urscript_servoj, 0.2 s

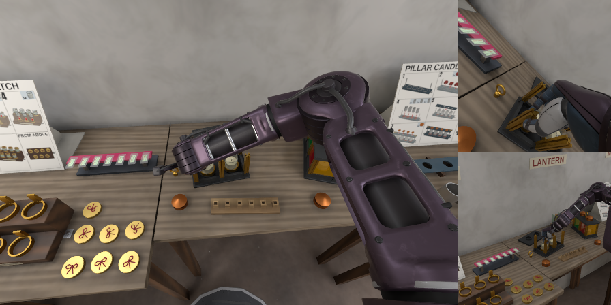R joints 96 -1 -119 99 47 -64 105, 478 136 106, 5 2 -100, 97 24 5, 6, tips 13 25 105, 14 51 106, 5 37 55, -9 35 48, -18 35 44. Torso joints 673. Base. Head 4 50. Camera 129 5 590, 64 4 -76, 7 -100 0
servoj([1.6826, -0.0163, -2.0705, 1.7226, 0.8209, -1.1154, 1.8410])
rq_move(235)
set_thumb([0.013, 0.025, 0.105])
set_index([0.014, 0.051, 0.106])
set_middle([0.005, 0.037, 0.055])
set_ring([-0.009, 0.035, 0.048])
set_little([-0.018, 0.035, 0.044])
set_torso([0.673])
set_base([0.000, 0.000, 0.0000])
set_head([0.0691, 0.8689])

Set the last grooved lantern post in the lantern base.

servoj([1.7197, -0.0098, -2.0531, 1.7411, 0.8576, -1.1215, 1.8287])
rq_move(190)
set_thumb([0.013, 0.016, 0.105])
set_index([0.012, 0.061, 0.105])
set_middle([0.005, 0.037, 0.059])
set_ring([-0.008, 0.034, 0.051])
set_little([-0.018, 0.034, 0.046])
set_torso([0.677])
set_base([0.000, 0.000, -0.0005])
